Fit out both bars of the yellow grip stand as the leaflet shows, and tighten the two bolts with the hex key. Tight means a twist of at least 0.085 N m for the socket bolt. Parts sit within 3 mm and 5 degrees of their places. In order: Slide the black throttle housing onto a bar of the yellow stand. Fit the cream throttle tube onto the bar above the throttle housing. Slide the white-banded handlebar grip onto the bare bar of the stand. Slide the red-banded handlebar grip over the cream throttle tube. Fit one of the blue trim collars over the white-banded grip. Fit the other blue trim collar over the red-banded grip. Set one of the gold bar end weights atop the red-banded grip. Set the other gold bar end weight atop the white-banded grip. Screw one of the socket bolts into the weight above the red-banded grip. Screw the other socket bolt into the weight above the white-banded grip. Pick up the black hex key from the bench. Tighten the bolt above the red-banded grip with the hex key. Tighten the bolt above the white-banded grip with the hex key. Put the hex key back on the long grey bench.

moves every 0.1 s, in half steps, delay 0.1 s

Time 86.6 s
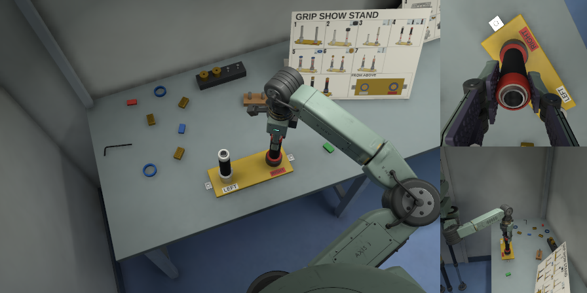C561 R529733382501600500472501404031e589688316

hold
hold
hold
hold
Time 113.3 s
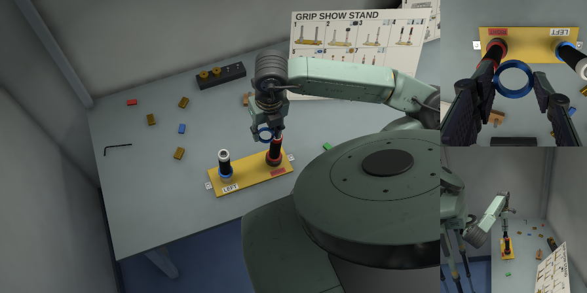C561 R520711376501600500405501469043e606670362

R501500502
R507506506
R516514513
R530526523501500497500
R539534530503500497500
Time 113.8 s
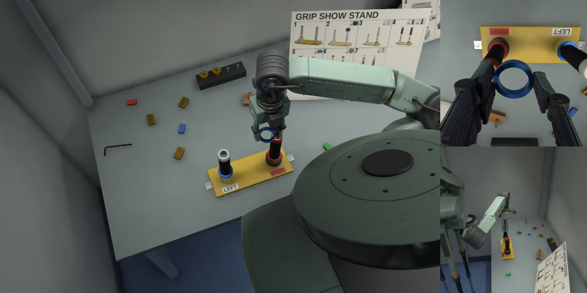C561 R521713377501600500405501468043e608672362

R534538527503500497500
R524536518503500497500
R513526510
R505516502
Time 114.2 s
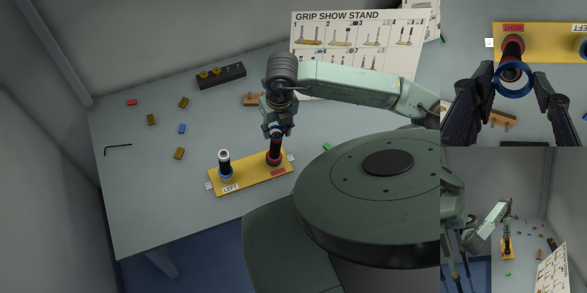C561 R528720382503600501405503468043e612677360

R500506500
hold
hold
hold
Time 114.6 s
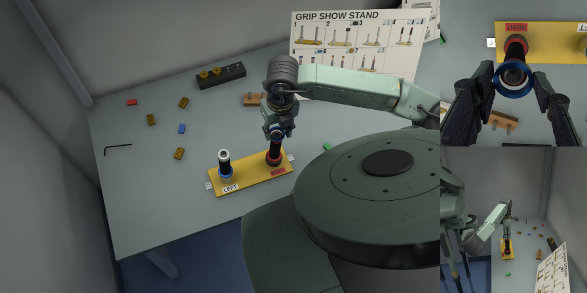C561 R528722382503600502405504468043e613678360

R500502500500506500500
R500506500500520500500
R500510500499530498500
R499508498500532500500
R499504498500532500500
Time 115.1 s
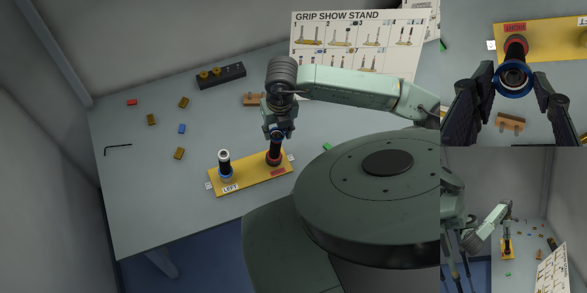C561 R528723382504600501402504480043e612676358

R501502497500534500500e500492494
R499504498500534500500e500500500
R500504500500534500500e500502500
R501504502500532500500e499498498
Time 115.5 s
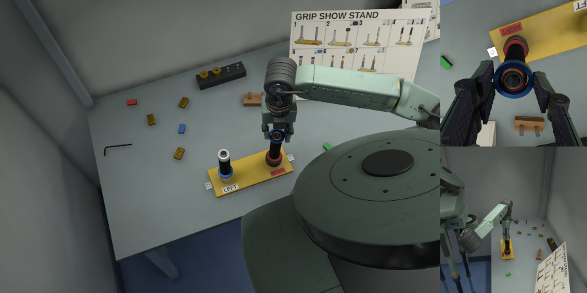C561 R528724382504600501400504504043e612674357

R501504502500534500500e501498497
R501504502500534500500e500498500
R500504500500532500500
R498504501500532500500e500498500
